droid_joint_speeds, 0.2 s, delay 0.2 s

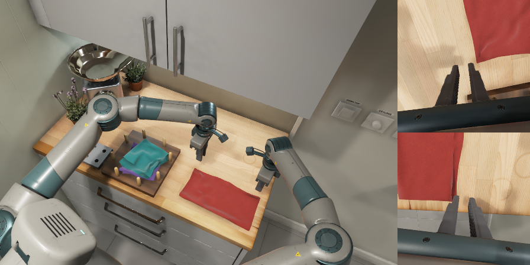R joints 117 49 -122 93 -73 78 -47, 634 -363 61, 0 0 -100, 100 -9 0, 20. L joints 102 -1 -100 67 -75 86 -28, 656 -97 62, -1 0 -100, -100 8 1, 20. Torso joints 652. Base. Camera 17 -306 1092, 57 20 -79, 41 -91 6

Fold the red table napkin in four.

[0.00, 0.00, 0.00, 0.00, 0.00, 0.00, 0.00, 0.84, 0.00, 0.00, 0.00, 0.00, 0.00, 0.00, 0.00, 0.85, 0.000, 0.000, 0.000, 0.00]
